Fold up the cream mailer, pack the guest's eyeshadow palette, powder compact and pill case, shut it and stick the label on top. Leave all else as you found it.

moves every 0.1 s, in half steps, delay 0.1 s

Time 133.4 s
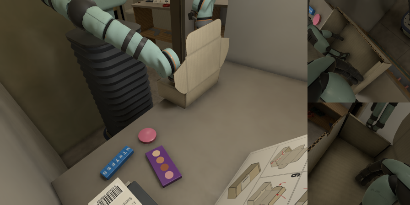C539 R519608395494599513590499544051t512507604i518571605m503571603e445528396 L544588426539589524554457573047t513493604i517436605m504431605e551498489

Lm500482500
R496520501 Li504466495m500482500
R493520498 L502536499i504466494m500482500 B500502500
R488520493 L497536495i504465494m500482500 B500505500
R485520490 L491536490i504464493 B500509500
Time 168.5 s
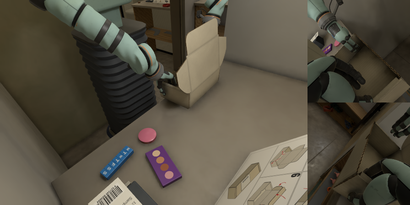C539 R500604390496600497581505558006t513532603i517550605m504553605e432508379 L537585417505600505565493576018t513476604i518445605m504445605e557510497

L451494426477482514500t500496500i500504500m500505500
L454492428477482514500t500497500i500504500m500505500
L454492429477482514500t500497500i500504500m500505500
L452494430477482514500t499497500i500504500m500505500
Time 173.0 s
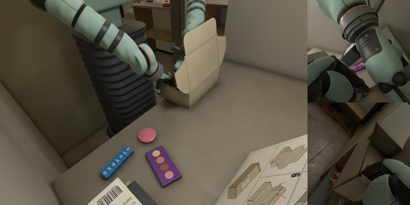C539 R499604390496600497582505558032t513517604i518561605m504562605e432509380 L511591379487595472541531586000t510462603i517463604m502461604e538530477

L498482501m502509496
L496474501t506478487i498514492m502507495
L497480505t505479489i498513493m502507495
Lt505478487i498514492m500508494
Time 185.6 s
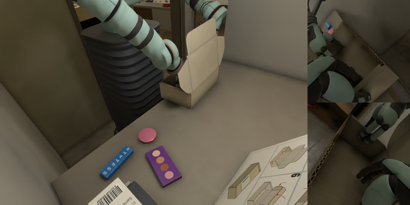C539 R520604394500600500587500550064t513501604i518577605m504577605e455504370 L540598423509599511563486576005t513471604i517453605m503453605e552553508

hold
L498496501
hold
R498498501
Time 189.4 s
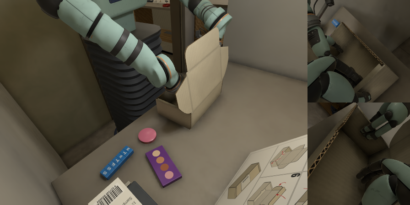C539 R519608368507599488586500551064t513501604i518577605m504577605e445513365 L536598400509599511563486576005t513471604i517453605m503453605e547551484

R497518503
Ri500501500
R498518501
Ri500502501
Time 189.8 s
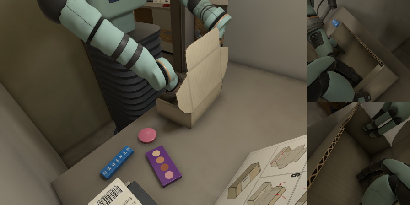C539 R519608369508599488586499551064t512500604i517576605m504577605e445514365 L536598400509599511563486576005t512471604i517453605m503452606e547551483

Lt501492498i500505498m500503499
Rt502501500 Lt500497499i500502499m500501499
Ri501503500 Lt500501500i500499500m500499500
Lt500501500i500498500m500499500
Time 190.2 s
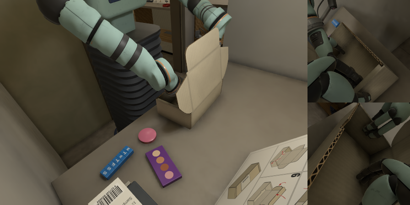C539 R519608369509599489586498551063t512501604i517576606m504577605e445514365 L536598400509599511563486576007t512472604i517453605m503452606e547551483

Rt502501501i501503500 Lt500502500i500498500m500498500
Lt500502500i500497500m500497500
Ri501504500 Lt500506500i500493500m500493500
Rt503501500 Lt501511500i500488500m500488500
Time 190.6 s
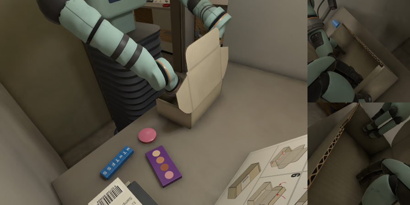C539 R519608369508599489586498551063t512501605i517576606m504577605e445514365 L536598400509599511563486576013t512475604i517449605m503448606e547551483

Lt501513500i500486500m500487499
Lt501509500i500489500m500490499
Ri501505499 Lm500494500
hold
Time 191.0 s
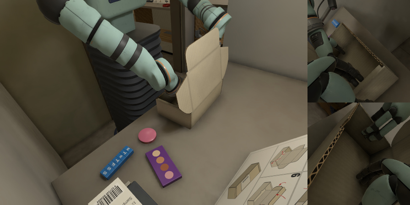C539 R519608369509599489586498551063t512501604i518577606m504577605e445514365 L536598400509599511563486576038t513486604i517435605m503435605e547551483

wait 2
Rt503501501i501505500
hold
L500492500
L502460499
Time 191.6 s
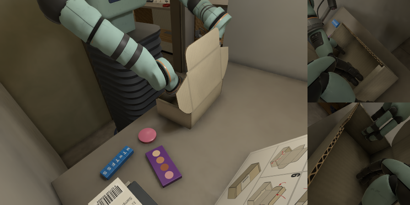C539 R519608369508599488586499551063t512501605i518577605m504577605e445514365 L536598400509599511563486576040t513487604i517434605m503434605e547550483

Ri501506499 L503430503498496501500
L510434514493478506500
L516452523489458513500
L521468532484444517500
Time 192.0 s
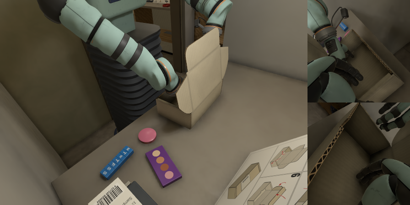C539 R519608369508599488586499551063t513501605i518577605m504577605e446514365 L537585402505600508554491584040t513487604i517434605m503434605e553549490

Rt503500500 L524476537480436518500e510544582
Ri500506500 L525480539480434520500e495548582
L524480537480434520500e485548576
L522480537480434518500
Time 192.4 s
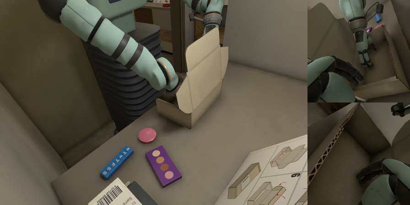C539 R519608369508599488586499551063t512501605i518577605m504577605e445514365 L541580409491599492509509599040t513487604i517434605m503434605e553559507

Rt503500500i500507500 L522482537480432518500
L524482535478432518500
Ri501507499 L525484531478434518500
L532484520476436519500
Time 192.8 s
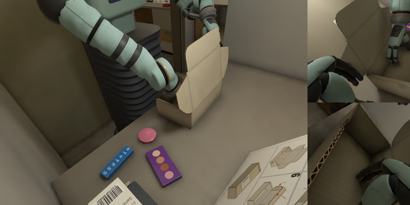C539 R519608369509599489586498551063t512502605i517577606m504577605e445514365 L546575416487595470458522588040t513487604i517434605m503434605e543569519

L543484505474442517500
Rt504500500i501507499 L558484478466454513500
Ri501507499 L572486454458462511500
L578490442455464510500
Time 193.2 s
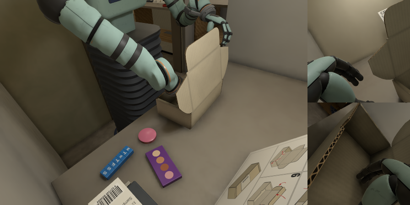C539 R519608369508599488586499551063t512501604i517578606m504577605e445514365 L557571414492583445425532558040t513487604i517434605m503434605e533575517

Rt504499500 L572490437459466509500e487498458
L543494435472478505500e515484457
L514498438e517480456
L502498462e506490469
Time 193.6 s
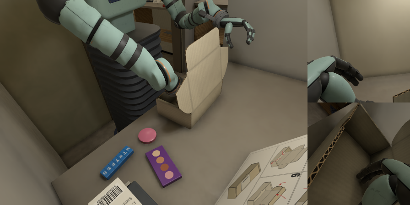C539 R519608369508599488586499551064t513501604i518578606m504577605e445514365 L569569400500567425414538534040t513487604i517434605m503434605e534573507

L501498487e501498489
hold
L502500499
Ri501506498 L499500498
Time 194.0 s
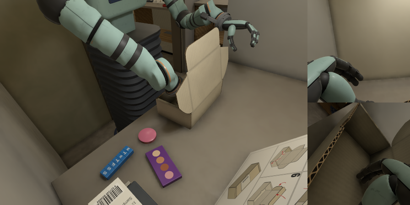C539 R519608369508599488586499551064t513501604i518578606m504577605e445514365 L569569397501566425414538533040t513487604i517434605m503434605e534572506

L484500496500498500500e496500499
L470502496e496500501
L463504508e497506513
Ri501502500 L460508519e490512523
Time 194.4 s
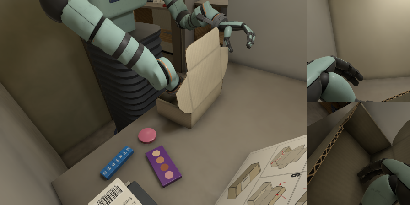C539 R519608369507599488586500551067t513500604i518581604m504577605e446514365 L563569397502566425414539532039t512486604i517434605m503434605e533573507

Ri501501501 L458510520e486512525
Rt504501501 L456510512e484512517
Ri500500501 L453512502t503502501e484510509
Rt504502501 L450512493500502500500t504503501e484508500
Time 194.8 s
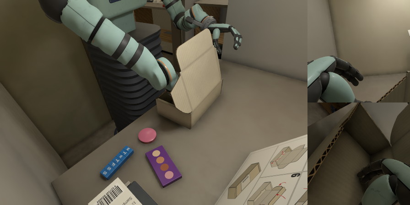C539 R519608369508599488586499551066t513500604i518580605m504577605e446514365 L554572401501566425414539533038t510486604i517434605m503434605e530575511

Ri501500500 L458506482500514500500t504502501
Ri501499500 L467502476501530502500t504502500
Rt504502500i501498501 L472500472501542504500
L478498471500548506500t504502500
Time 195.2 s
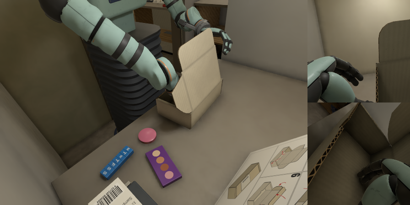C539 R519608369507599488586500551066t513500605i518581605m504577605e446514365 L545573396486566427422538549039t512486604i517434605m503434605e537572511

Ri500497501 L485498469500548515500e599428490
Rt504503500i500496501 L491498465501544527500
L497498459504538536500
Ri500496501 L503496458505530540500
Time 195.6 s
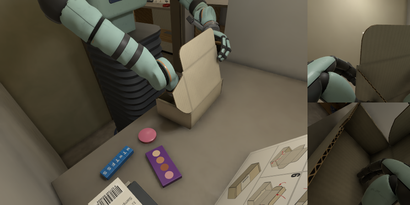C539 R519608369508599488586499551066t513500604i518580605m504577605e445514365 L541573389451561437437525573041t514488605i517434605m503434605e557554506

Rt504504501i500495501 L509494473503514526500
L508494490501502510500
Lt501499500
Rt504505501i500494500 Lt501498500
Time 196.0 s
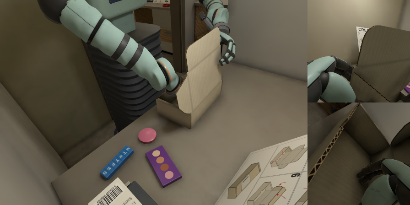C539 R519608369508599488586499551066t512500604i518580605m504577605e445514365 L542572386441554441439517577042t514489605i517434605m503434605e562545502

Lt500499500i500501500m500502500
Ri501493500 L499498496502500499500t499500500i500505500m500505500
Rt505506501 L498498492504498501500m500505500
L495500489505496503500i500505500m500505500
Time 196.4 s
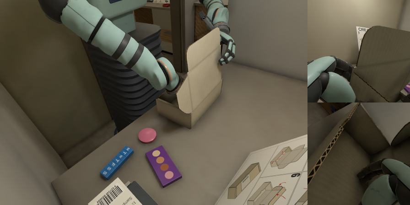C539 R519608369508599488586499551067t512499604i518579605m504577605e446514365 L542572385441555441438516577039t513490605i517438605m503438605e562545501

Rt505507501i501492501 L495500489505496503500i500505500m500506500
L495500491505496503500i500505500m500505500
Rt505508501 L495500489505494503500i500505500m500506500
Ri500491502 L495498489505494503500i501505500m500506500
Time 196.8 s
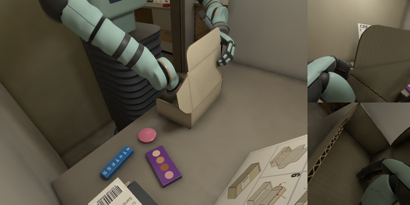C539 R519608369508599488586499551067t513499604i518580605m504577605e446514365 L542572383441556441435511576033t512490605i517443605m503444606e560546499

L495498491507496502500i501505500m500506500
Rt504509501i500490502 L496500493505498503500i500505500m500506500
Rt504507501i500492501 L498500494i500505500m500500499
Rt501506500i500495500m500499500 Lt501496500i500502500m500501499
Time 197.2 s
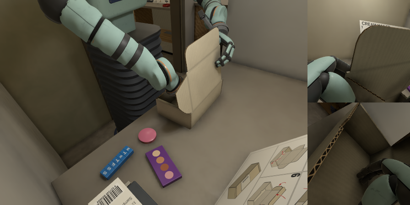C539 R519608369508599488586499551066t513500605i518580606m504577605e445514365 L541573382441557442434508575028t512490605i518449605m503450606e559546498

Rt501509500i500494500m500497500 Lt502484498i500507497m500504498
Rt501513501i500491501m500496500 Lt503473494i499513494m501509497
Rt501512501i500491501m500497500 Lt503469491i499517492m501510496
Rt501509501i500492501m499500500 Lt502478493m501509496
